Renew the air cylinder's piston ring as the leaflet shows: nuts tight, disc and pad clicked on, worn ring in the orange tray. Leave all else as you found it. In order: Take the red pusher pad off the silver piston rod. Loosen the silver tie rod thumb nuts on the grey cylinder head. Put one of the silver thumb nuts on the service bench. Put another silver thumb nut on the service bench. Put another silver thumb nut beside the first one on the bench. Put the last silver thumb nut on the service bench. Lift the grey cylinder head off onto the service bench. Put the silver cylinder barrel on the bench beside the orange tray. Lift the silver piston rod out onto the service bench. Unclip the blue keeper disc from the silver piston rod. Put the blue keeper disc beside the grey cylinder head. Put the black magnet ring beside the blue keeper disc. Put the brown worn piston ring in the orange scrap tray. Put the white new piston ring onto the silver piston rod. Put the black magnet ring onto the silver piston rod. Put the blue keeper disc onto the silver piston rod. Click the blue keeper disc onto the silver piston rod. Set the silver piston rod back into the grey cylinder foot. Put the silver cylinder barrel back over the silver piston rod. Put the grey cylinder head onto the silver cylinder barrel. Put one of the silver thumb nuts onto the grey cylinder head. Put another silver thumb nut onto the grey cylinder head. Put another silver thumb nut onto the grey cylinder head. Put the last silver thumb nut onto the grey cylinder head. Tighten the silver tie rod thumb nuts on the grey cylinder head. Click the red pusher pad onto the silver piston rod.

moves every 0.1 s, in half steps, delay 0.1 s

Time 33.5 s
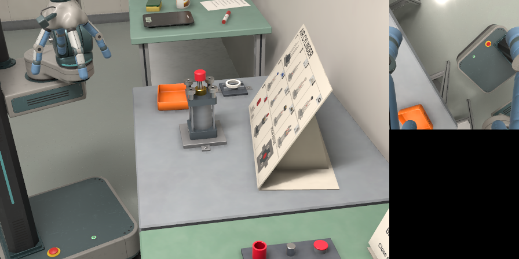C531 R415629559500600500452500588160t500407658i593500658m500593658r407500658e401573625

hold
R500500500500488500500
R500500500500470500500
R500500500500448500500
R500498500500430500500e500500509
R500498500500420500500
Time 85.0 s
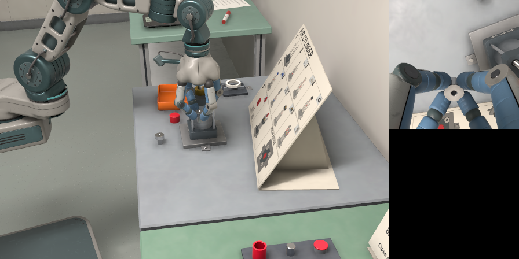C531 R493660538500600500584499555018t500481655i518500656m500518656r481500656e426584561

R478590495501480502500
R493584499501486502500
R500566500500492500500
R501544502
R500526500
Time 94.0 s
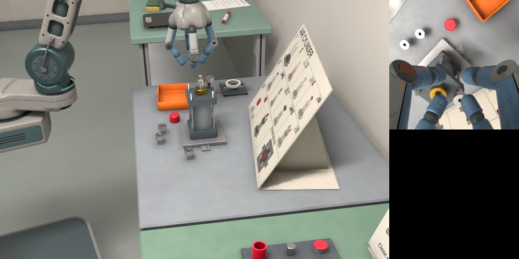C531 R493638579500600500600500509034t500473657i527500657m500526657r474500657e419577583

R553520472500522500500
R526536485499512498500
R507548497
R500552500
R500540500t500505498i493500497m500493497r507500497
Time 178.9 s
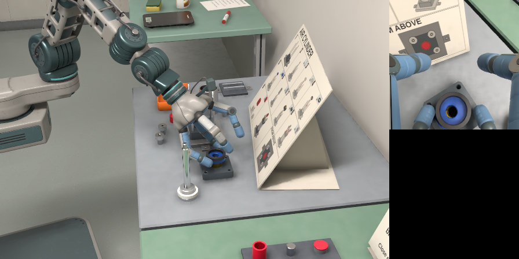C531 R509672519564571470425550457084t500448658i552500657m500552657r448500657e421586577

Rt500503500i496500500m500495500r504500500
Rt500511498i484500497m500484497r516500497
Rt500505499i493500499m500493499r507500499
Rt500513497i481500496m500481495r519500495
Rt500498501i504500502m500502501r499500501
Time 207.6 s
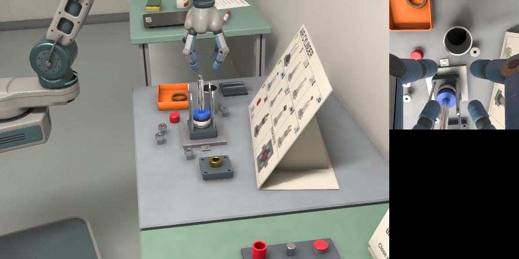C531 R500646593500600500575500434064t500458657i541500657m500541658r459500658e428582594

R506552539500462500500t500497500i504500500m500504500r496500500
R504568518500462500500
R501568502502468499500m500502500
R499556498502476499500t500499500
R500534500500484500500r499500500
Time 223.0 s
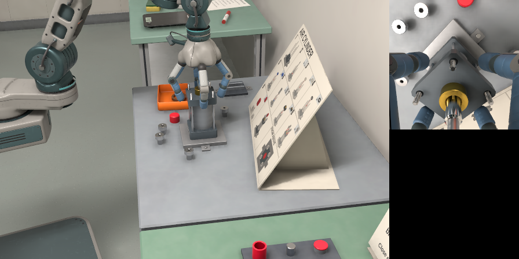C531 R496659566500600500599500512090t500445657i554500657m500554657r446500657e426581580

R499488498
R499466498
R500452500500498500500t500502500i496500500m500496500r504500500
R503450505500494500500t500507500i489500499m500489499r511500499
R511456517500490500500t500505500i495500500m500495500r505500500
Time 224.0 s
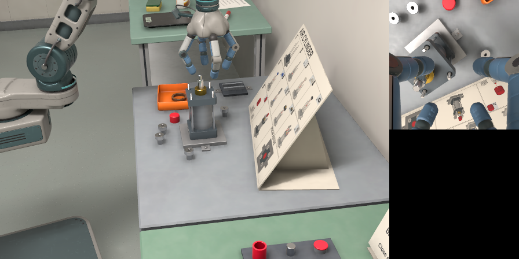C531 R503643578500600500596500527069t500455657i543500656m500543656r457500656e431583584

R532506553500480500500t500509498i488500497m500488497r512500497
R526524545500480500500t500505500i497500501m500497501r503500501
R522542536500478500500t500504501i497500501m500497501r502500501
R518554527500478500500t500502501i500500502m500500502r500500502
R512568521500478500500t500504501i497500501m500497501r503500501
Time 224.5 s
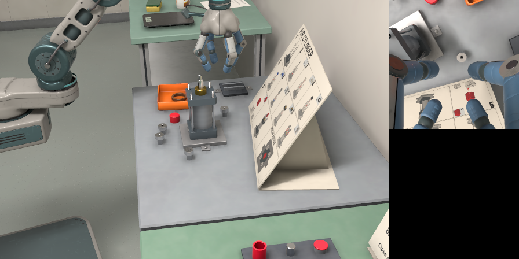C531 R511649590500600500589500545057t500461657i537500657m500537657r462500657e439590589

R509578514499476498500t500505500i496500500m500496500r504500500
R506586508501476497500t500505500i495500500m500495500r505500500
R504592505500478500500t500505500i495500500m500495500r505500500
R501584502500480500500t500505500i495500500m500495500
R501566502499484498500t500505500i495500500m500495500r505500500
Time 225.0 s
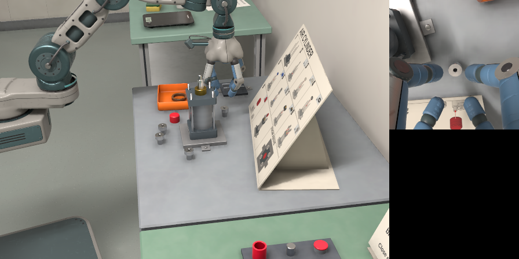C531 R513671592499600500578501563044t500468657i531500657m500531657r468500657e442592591

R498538501501492497500t500503499i496500499m500496499r504500499
R498516501t500509496i486500494m500486494r515500494
R499502498500500500500t500503499i495500498m500495498r505500498
Rt500508497i488500495m500488495r512500495
Rt500495502i506500503m500506503r494500503
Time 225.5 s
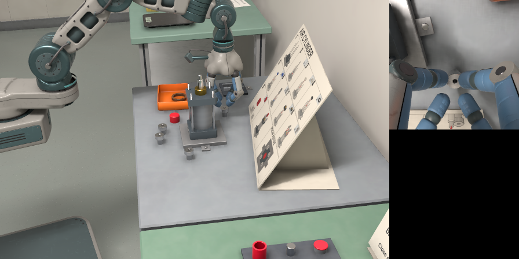C531 R513678593500600500574500567025t500476655i521500654m500521654r479500654e443594590

R500502500t500501500i498500500m500498500r502500500
R501510502t500495503i508500504m500509504r492500504
R500520504
R500524504i506500502
R501522502t500499500i501500501m500501501r499500501
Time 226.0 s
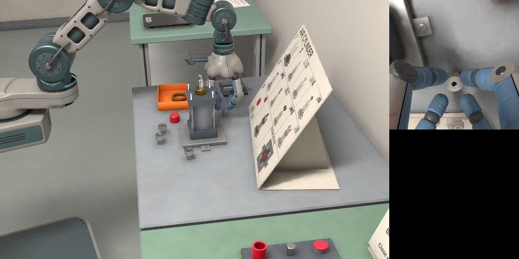C531 R513681593500600500574500567032t500474657i525500657m500526657r475500657e444594591

R500518500t500504498i494500498m500494498r506500498
R500514500t500505500i496500500m500496500r504500500
R500510500i496500500m500496500r504500500
Rt500503501i498500501m500498501r502500501
Rt500504500i497500501m500497501r503500501
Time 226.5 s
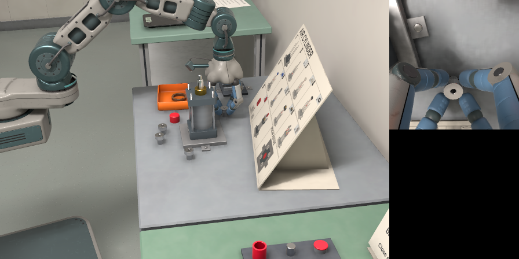C531 R513685593500600500574500567025t500478657i522500657m500522657r478500657e445596591

R500500500t500501500i497500501m500496501r504500501
Rt500505497i492500496m500493496r508500496
Rt500510494i485500491m500486491r515500491
Rt500512493i482500489m500483490r518500489
R498488501t500511495i483500491
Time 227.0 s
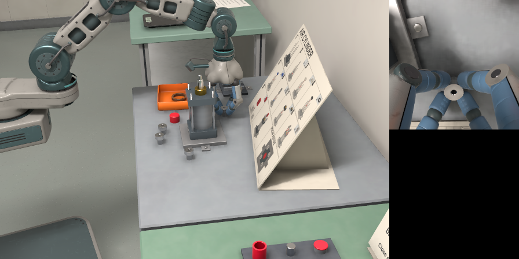C531 R513685593500600500574500567019t500481656i519500656m500519656r481500657e445596591

R500464500500504500500t500511495i483500491r518500491
R500436500500512500500m500484491r518500490
R500412500500524500500
R498400496500532500500
R495398489500536500500t500513494i480500489m500481490r521500488
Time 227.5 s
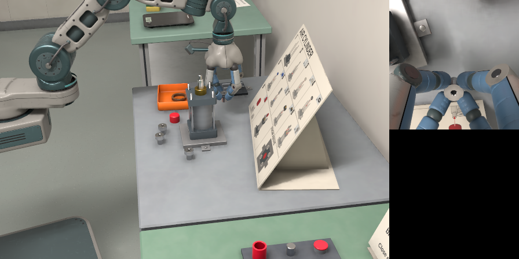C531 R513670593500600500582500557018t500481656i518500656m500518656r481500656e442593591

R487406473501536502500t500515492i477500486m500478488r524500486
R477416458501536502500t500517491i474500484m500476486r526500484
R469430440500536500500
R461446428500536500500i475500485
R462464432501532502500t500514493i478500487m500479488r523500486
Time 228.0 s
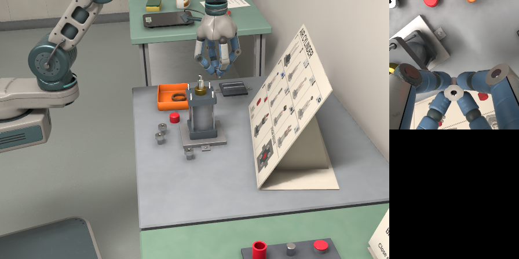C531 R507648583501600500596499527017t500481656i518500656m500518656r481500656e436587588

R474484450501524502500t500512494i481500489m500482490r520500488
R486496476498514501500t500510495i483500491m500484492r518500490
hold
R500500500500500500500t500512495i481500490m500483491r520500489
Rt500511495i482500491m500484492r518500490
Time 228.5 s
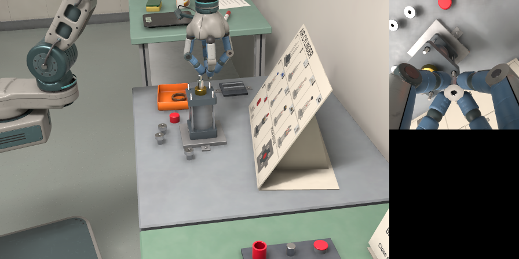C531 R502644574500600500599500512018t500481656i518500656m500518656r481500656e431583584

R500500500
Ri482500490
R500498500
hold
R499504498
R499512498
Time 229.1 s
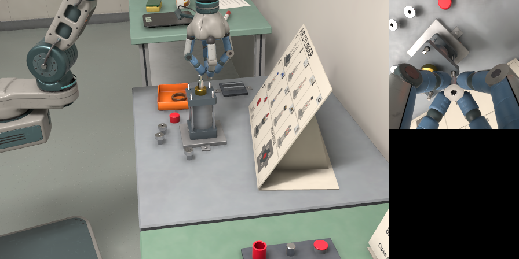C531 R502645574500600500599500513018t500481656i518500656m500519656r481500656e431583583

R501518497
R501520497
R499520498
R500518500
R500516500t500505497i491500495m500492496r510500495
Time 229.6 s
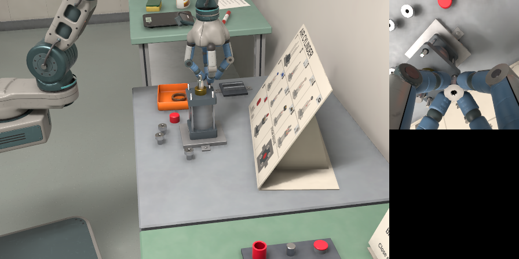C531 R502649574500600500599500513018t500481656i518500656m500519656r481500656e431583583

R500510500t500501500i501500500m500501500r500500501
Rt500498500i502500500m500502500r498500500
Rt500496500i504500500m500504500r496500500
Rt500496500
Rr497500500
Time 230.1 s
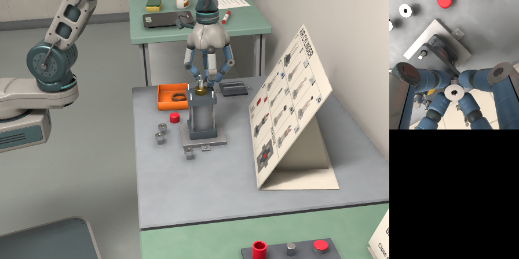C531 R502651574500600500599500513024t500478656i522500656m500522656r479500656e431583583

Rt500498500i502500500m500502500r498500500
R500496500t500498501i503500501m500503501r497500501
R500478500t500498501i503500501m500503501r497500501
R499462503t500498501m500503501
R495460509500496500500
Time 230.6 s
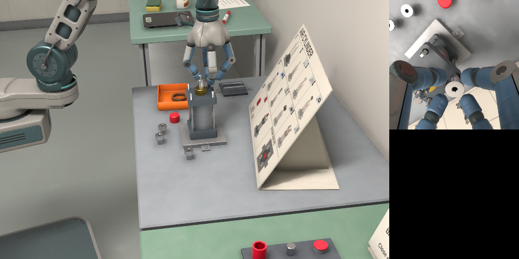C531 R502648573500600500599500513031t500475657i525500657m500525657r475500657e431583583

R486470518500492500500t500499500i501500500r499500500
R469484537500488500500
R452492557500484500500
R439498572500480500500
R432508571499476503500
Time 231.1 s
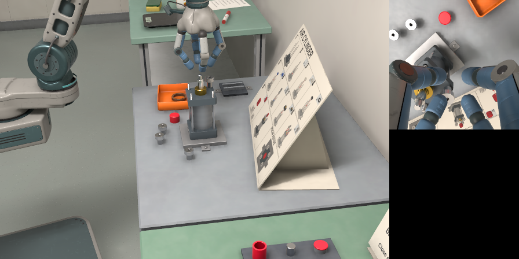C531 R495643583501600500597499523034t500473657i526500657m500526657r474500657e424579587

R426528545499472503500
R428548512501468502500
R439562474501470502500
R451568450501474502500
R461572437501476502500
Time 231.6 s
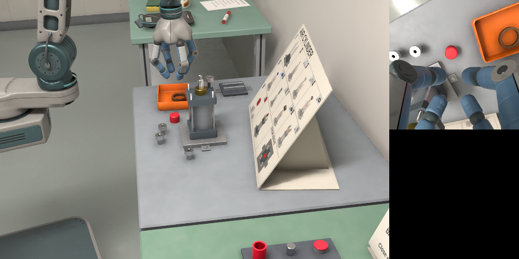C531 R477654587500600500588500547034t500473657i526500657m500526657r474500657e407573590

R465572432500476500500
R469574435500478500500
R475572443500480500500
R482560462498484501500
R490546478498488501500
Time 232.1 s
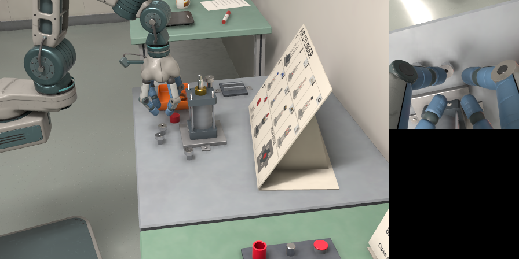C531 R469673571500600501577500564034t500473657i526500657m500526657r474500657e406573582

R494524492
R498508496499498498500
hold
hold
hold
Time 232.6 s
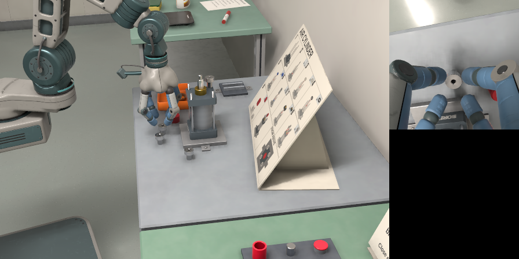C531 R468678570500600500574500568034t500473657i526500657m500526657r474500657e408574580

R501508497
R501518497
R501524497
R500524500
R500520500t500505498i493500497m500493497r507500497
R500514500t500504500i496500500m500496500r504500500
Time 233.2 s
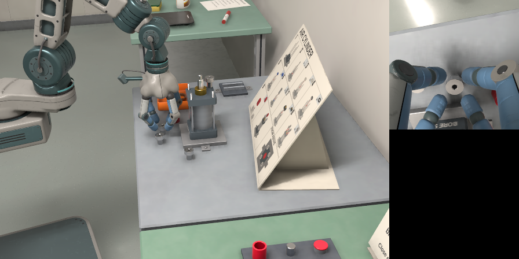C531 R468682569500600500574500567034t500473657i526500657m500526657r474500657e411574580

R500508500i497500501
R500504500t500502501i499500502m500499502r501500502
Rt500504501i497500501m500497501r503500501
Rt500504500i495500500m500496500r504500500
Rt500503499i495500498m500496498r505500498
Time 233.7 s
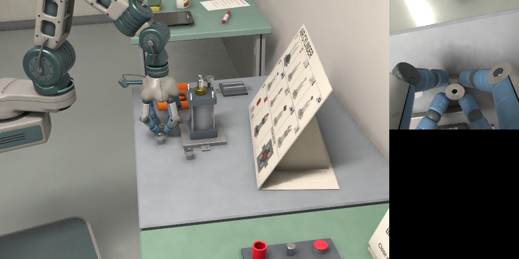C531 R468685569500600500574500567024t500479657i522500658m500522657r478500658e412575580

Rt500508496i486500494m500487494r513500494
Rt500510494i483500491m500483491r516500491
R500488500500502500500
R500466500500504500500t500510495i483500490m500483491r516500491
R500438500500512500500t500510495i481500490m500482491r517500491
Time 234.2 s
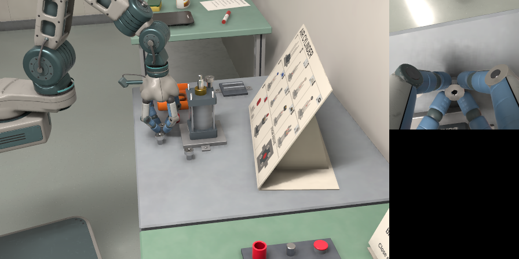C531 R468684569500600500574500567018t500482656i519500657m500519656r482500656e411575580

R500412500500524500500m500481490r518500491e455490504
R504400500500532500500t500512494i478500488m500479488r521500489
R512396501501536502500t500514493i476500486m500476486r523500487
R527404505501538502500t500516491i473500483m500473484r526500484
R546414507501538502500
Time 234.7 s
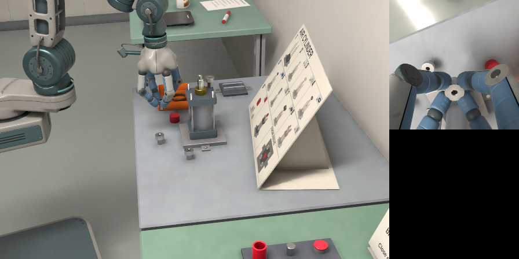C531 R469662569500600500587500549017t500482656i518500657m500519656r482500656e402573582

R562428508501536502500m500474484
R576444510500534500500
R571466508500530500500
R549488505500524500500
R526502503500516500500
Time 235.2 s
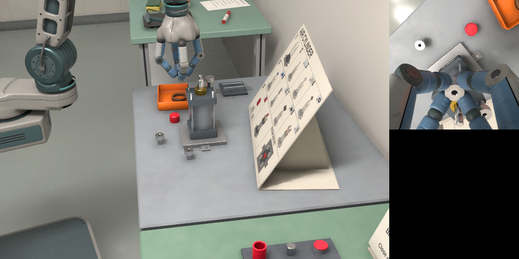C531 R484644571500600500598500520017t500482656i518500656m500518656r482500656e413575583

R510502502
R503500501
hold
hold
R500508500
R501516502
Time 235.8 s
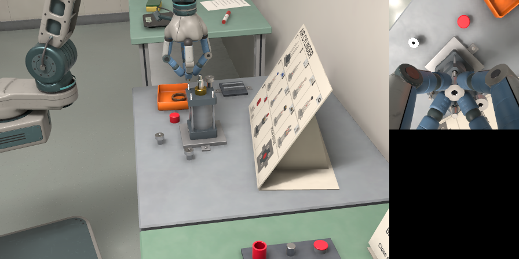C531 R488644572500600500599500513017t500482656i518500656m500518656r482500656e417576583

R501520502
R500520500
R499520498
R500520500t500510495i482500490m500482490r517500490
R500514500t500503498i494500497m500494497r506500497
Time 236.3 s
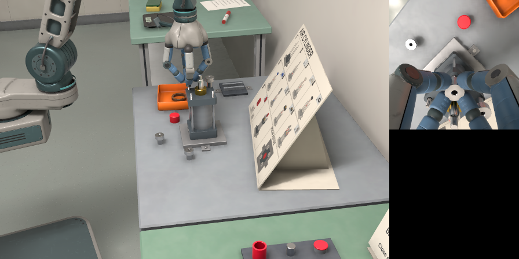C531 R488649572500600500599500513017t500482656i518500656m500518656r482500656e417576583

Rt500499500i501500500m500501500r499500500
R501502502t500497500i503500500m500503500r497500500
Rt500496500i505500500m500505500r495500500
hold
hold
